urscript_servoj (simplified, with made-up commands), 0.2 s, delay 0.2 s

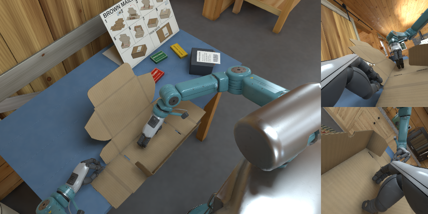R joints 73 26 -77 91 81 -56 -36, 497 -6 837, 12 1 -99, -2 100 1, 58, tips 13 11 124, 20 83 125, 4 84 125. L joints 81 38 -119 42 22 78 76, 553 220 851, -11 -75 -66, -43 63 -65, 0, tips 12 -39 120, 23 -48 125, 4 -51 126. Torso joints 260. Base. Camera 151 387 1823, 35 -45 -82, -77 -64 3
right: servoj([1.2749, 0.4476, -1.3385, 1.5803, 1.4167, -0.9758, -0.6234])
right: rq_move(101)
right: set_thumb([0.013, 0.011, 0.124])
right: set_index([0.020, 0.083, 0.125])
right: set_middle([0.004, 0.084, 0.125])
left: servoj([1.4154, 0.6634, -2.0791, 0.7250, 0.3915, 1.3570, 1.3320])
left: rq_move(255)
left: set_thumb([0.012, -0.039, 0.120])
left: set_index([0.023, -0.048, 0.125])
left: set_middle([0.004, -0.051, 0.126])
set_torso([0.260])
set_base([0.000, 0.000, 0.0000])

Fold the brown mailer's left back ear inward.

right: servoj([1.2608, 0.4465, -1.3483, 1.5699, 1.4127, -0.9706, -0.6350])
right: set_thumb([0.015, 0.011, 0.124])
right: set_index([0.021, 0.083, 0.125])
right: set_middle([0.004, 0.083, 0.125])
left: servoj([1.4126, 0.5433, -2.0877, 0.6249, 0.3954, 1.3070, 1.4039])
left: set_thumb([0.017, -0.065, 0.108])
left: set_index([0.021, -0.030, 0.115])
left: set_middle([0.005, -0.040, 0.119])
set_torso([0.259])
